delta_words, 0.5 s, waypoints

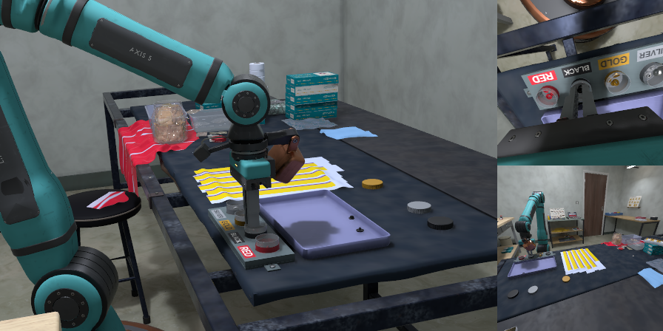R -15 414 1116, 0 100 0, -28 0 96, 10. Camera 464, -1 27 96, 100 5 0

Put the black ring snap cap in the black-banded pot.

R right 1 tipaway 0 open 16
